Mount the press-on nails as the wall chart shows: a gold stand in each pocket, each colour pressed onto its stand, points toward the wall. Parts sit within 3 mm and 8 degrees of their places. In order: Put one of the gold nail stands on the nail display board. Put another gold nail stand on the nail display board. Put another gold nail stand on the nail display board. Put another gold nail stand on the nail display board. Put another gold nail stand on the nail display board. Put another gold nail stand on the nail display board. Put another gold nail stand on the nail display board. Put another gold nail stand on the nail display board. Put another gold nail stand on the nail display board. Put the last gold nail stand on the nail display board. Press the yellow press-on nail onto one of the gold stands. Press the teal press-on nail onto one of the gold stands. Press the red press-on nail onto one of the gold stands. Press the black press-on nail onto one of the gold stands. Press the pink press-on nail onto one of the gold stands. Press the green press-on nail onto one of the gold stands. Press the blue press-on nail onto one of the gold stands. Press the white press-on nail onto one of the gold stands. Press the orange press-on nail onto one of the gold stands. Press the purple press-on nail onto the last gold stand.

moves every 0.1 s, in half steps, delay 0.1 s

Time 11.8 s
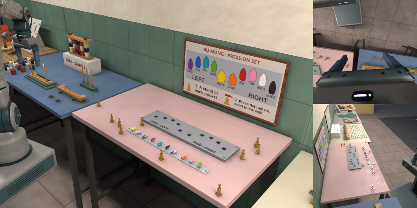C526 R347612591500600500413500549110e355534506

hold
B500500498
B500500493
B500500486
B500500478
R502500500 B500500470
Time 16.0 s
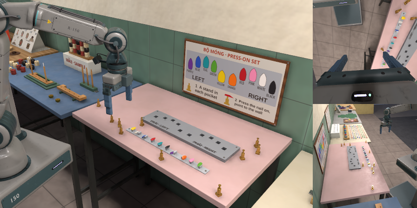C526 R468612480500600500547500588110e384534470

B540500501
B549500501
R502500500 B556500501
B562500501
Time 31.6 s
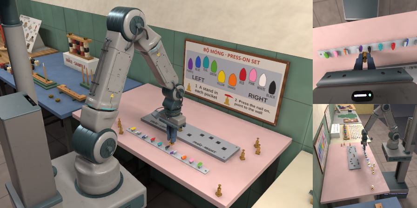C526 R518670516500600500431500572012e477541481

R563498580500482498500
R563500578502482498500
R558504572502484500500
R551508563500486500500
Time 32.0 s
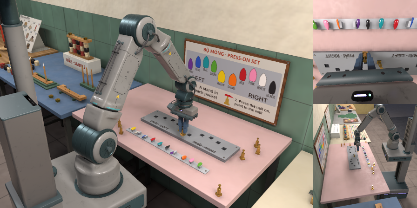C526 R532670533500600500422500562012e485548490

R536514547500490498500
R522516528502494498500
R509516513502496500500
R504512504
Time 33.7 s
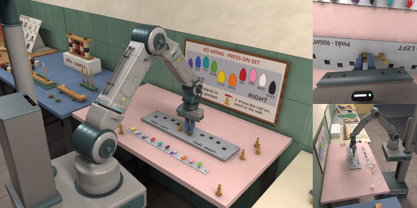C526 R539678542500600500418500557012e494558498

hold
hold
hold
R500486498
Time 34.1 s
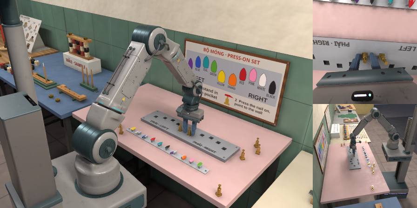C526 R539679542500600500418500557030e494558499

R500466500
R502446498500502500500
R507434495500504500500
R522440484500510500500
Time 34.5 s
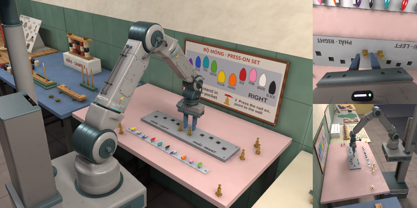C526 R539670542500600500419500558030e492555496

R543458466500520500500
R560478453500530500500
R569490446500534500500
R569496444500534500500
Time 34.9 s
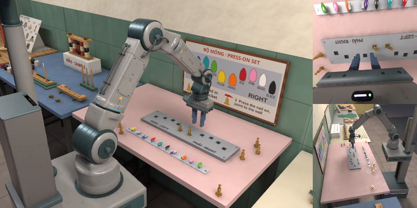C526 R549662534500600500429500571030e492552491

R571498444500534500500
R569500444500534500500
R571500444500534500500
R571500444498534500500
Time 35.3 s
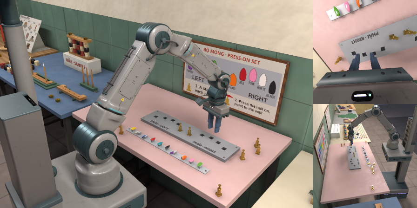C526 R564662522500600501450500586030e498554488

R572500442498536500500
R569502444500536500500
R569506444500534500500
R565514450500532500500
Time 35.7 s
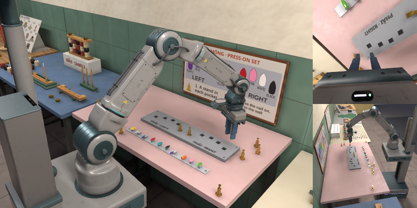C526 R579662509500600500474500597030e506559486

R556524457500526498500
R539530469500518498500
R520528482500510500500
R509522493500504500500
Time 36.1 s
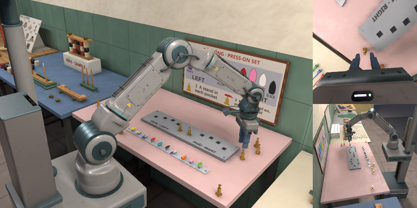C526 R590667501500600500491500600030e514565485

R502516498
R500508502
hold
hold
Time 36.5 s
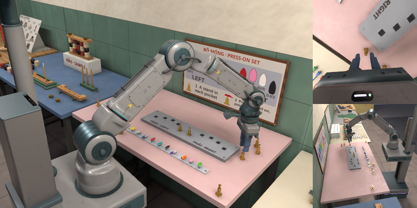C526 R590670501500600500492500600030e516567485

hold
R500516502500496500500
R499534506500490500500
R502542504500490500500
R502538502
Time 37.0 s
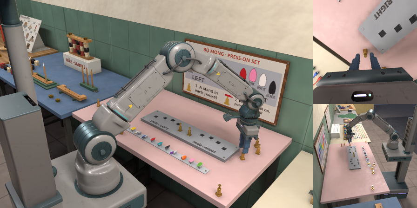C526 R590674501500600500488500599030e517569485

R500526500
R500516500
hold
hold
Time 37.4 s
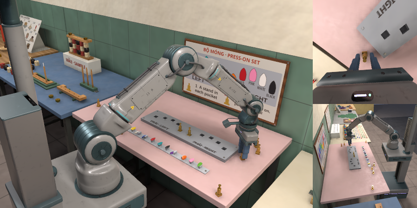C526 R590680502500600500486500599030e520572486

hold
R500500500500500500470
hold
hold
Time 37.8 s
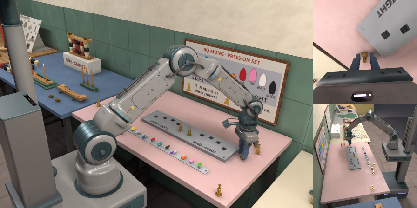C526 R590680502500600500486500599013e520572486

hold
R498488502
R493466505500498500500
R480452520500490500500
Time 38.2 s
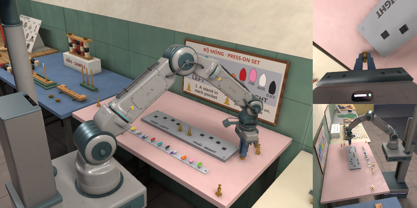C526 R590678502500600500486500599012e519571486

R460448543500478500500
R444460563500470500500
R433476570500466500500
R431492574500464500500
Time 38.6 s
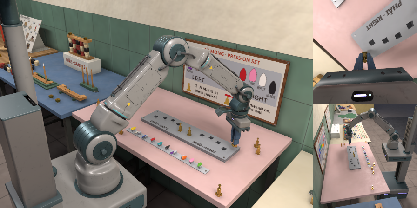C526 R581669512500600500470500595012e512564487

R431498574500464500500
R431500576500464502500
R431504574500464502500e467494531
R433508570500466500500e469496529
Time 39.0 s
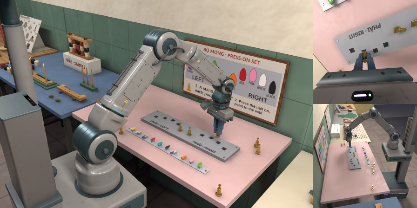C526 R566669528500600500445500584012e504560492

R440512565500470500500e476500524
R455516548500478500500
R473520530502486500500
R487518513502492500500
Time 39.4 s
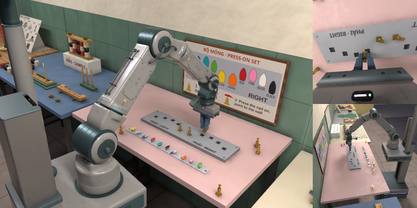C526 R555672540500600500430500571012e499560498

R496514504
R498510502
R500504500
hold
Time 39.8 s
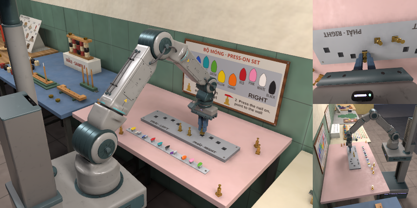C526 R554675542500600501428500570012e499562499

hold
hold
R500506500
R500512500
R500516500
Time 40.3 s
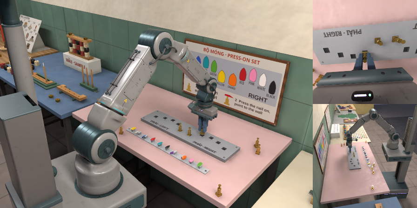C526 R554675541500600501428500570012e500562499

R500514500
R500512500
R500510500
R500506500
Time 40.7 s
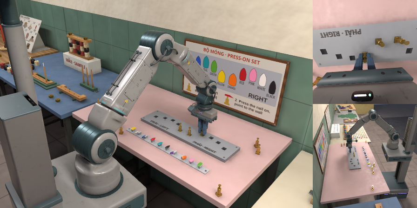C526 R554678542500600501428500570012e501563500

hold
hold
R500506500500502500518
hold
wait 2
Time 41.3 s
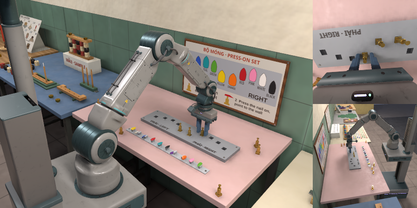C526 R554679541500600500429500570030e501564500

R500486500
R500466500
R502446498
R506434497498502500500
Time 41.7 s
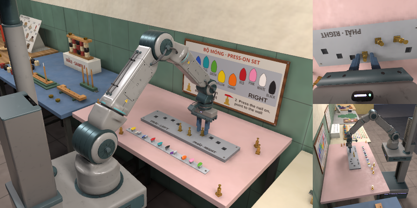C526 R554676542500600501429500570030e500562499

R529438491498510500500
R560454481500520500500
R583472471500526500500
R593484468500530500500
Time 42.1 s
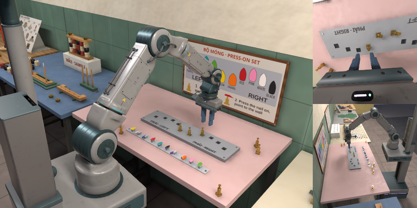C526 R560663540500600500434500575030e499559496

R595490470500532500500
R597494469500532500500
R597494469500532500500
R597494469500532500500
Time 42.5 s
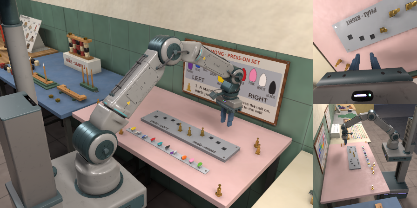C526 R580661533500600500453500588030e509567495

R597500469500532500500
R597508467500532498500
R585522472500528498500
R566536478502522500500
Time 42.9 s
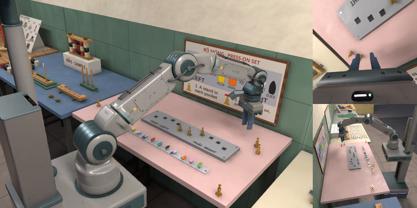C526 R601660526500600500476500597030e523582493

R543542486502514500500
R523536492500508498500
R506524499
R502514502
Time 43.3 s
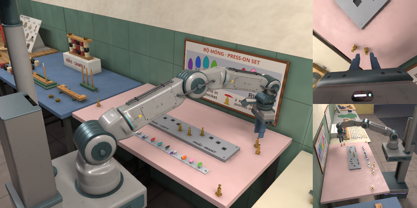C526 R612668522500600500487500599030e531595491

R500508500
hold
hold
hold
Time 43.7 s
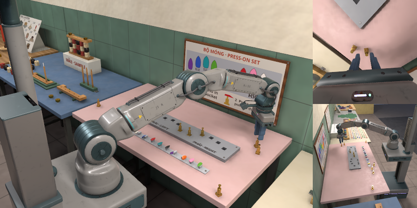C526 R612670522500600500488500599030e531596492

hold
R501516506500492500500
R503532510500486500500
R501542508500490500500
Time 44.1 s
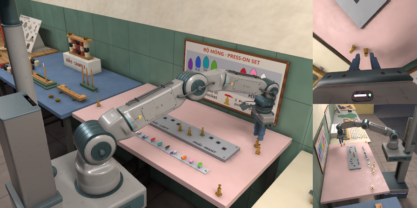C526 R612672523500600500484500599030e531597492

R500536504500494500500
R500526502
R500516500
R500506498
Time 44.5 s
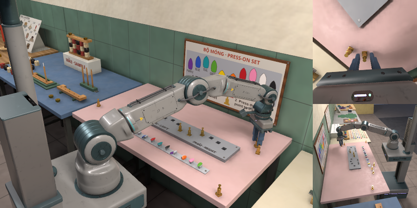C526 R612679524500600500480500598030e532601493

hold
hold
R500500500500500500470
hold
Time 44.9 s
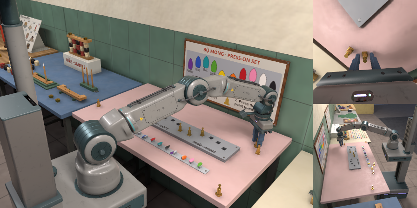C526 R612680524500600500480500598027e532602492

hold
hold
R498498502
R486484505500496500500
R469468507500488500500
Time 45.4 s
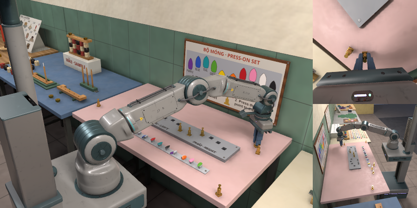C526 R612680524500600500479500598012e532601493

R438462514500478500500
R412470522500470500500
R399478525500464500500
R397482525500462500500
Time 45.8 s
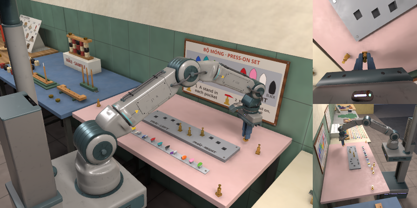C526 R597673528501600500462500593012e524585495

R395486525500462502500
R397490525498464502500
R403496523500466502500
R414502520500470500500
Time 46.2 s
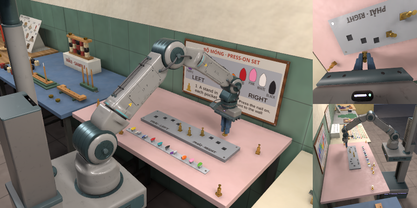C526 R575671533500600500438500579012e511569495

R440510515500478500500
R467516509500488500500
R486516503500496502500
R494512499
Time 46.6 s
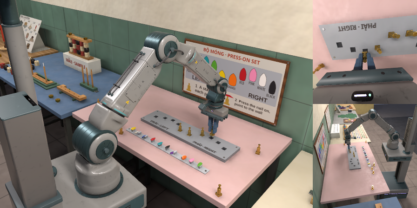C526 R564673536500600500428500569012e505563496

R500506500
Re497502508
hold
hold
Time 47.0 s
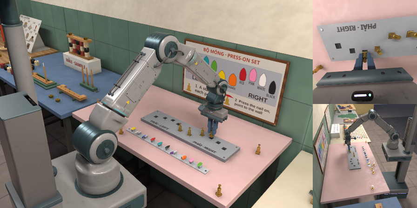C526 R564674536500600500428500569012e505564497

R500504498
R500510498
R500514500
R500516500
